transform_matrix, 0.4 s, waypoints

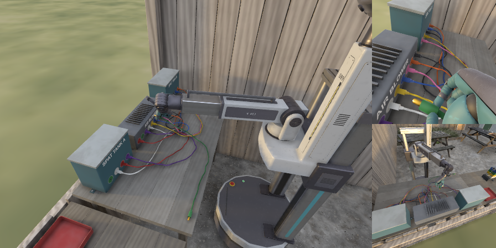R 749 14 185, 40 2 -91, -28 -95 -15, 0, tips 18 36 104, 19 59 104, 7 32 70, -8 28 64, -17 31 56. Base. Camera 398 920 902, 15 -77 -62, -98 -21 2
matrix: 0.870 -0.281 0.404 0.749 -0.317 -0.948 0.023 0.014 0.377 -0.149 -0.914 0.185; gripper: 0.000; thumb: 0.018 0.036 0.104; index: 0.019 0.059 0.104; middle: 0.007 0.032 0.070; ring: -0.008 0.028 0.064; little: -0.017 0.031 0.056
base: 0.000 0.000 0.000

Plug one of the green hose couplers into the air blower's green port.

matrix: 0.915 -0.094 0.393 0.789 -0.150 -0.982 0.114 0.053 0.376 -0.163 -0.912 0.083; thumb: 0.021 0.060 0.085; index: 0.025 0.036 0.084; middle: 0.007 0.033 0.070; ring: -0.008 0.029 0.062; little: -0.017 0.031 0.057
